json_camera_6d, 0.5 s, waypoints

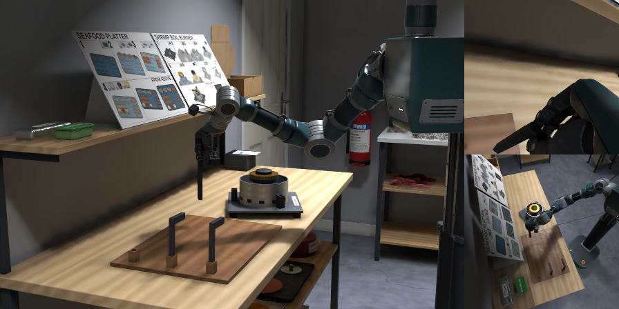R -87 20 1792, -5 98 17, -50 -17 85, 7, tips 16 36 125, 21 59 126, 4 57 125, -12 55 122, -27 53 109. Base. Camera 1390, 0 -98 -19
{"arm": {"position": [-0.087, 0.020, 1.792], "rotation": [-0.865, 0.044, -0.500, -0.499, -0.175, 0.849], "gripper": 0.007, "thumb": [0.016, 0.036, 0.125], "index": [0.021, 0.059, 0.126], "middle": [0.004, 0.057, 0.125], "ring": [-0.012, 0.055, 0.122], "little": [-0.027, 0.053, 0.109]}, "base": [0.000, 0.000, 0.000]}

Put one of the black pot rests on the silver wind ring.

{"arm": {"position": [0.005, -0.020, 1.963], "rotation": [-0.990, -0.014, -0.138, -0.132, -0.214, 0.968], "gripper": 0.000, "thumb": [0.014, 0.056, 0.117], "index": [0.020, 0.045, 0.121], "middle": [0.005, 0.053, 0.123], "ring": [-0.012, 0.050, 0.120], "little": [-0.027, 0.053, 0.109]}, "base": [0.000, 0.000, 0.000]}
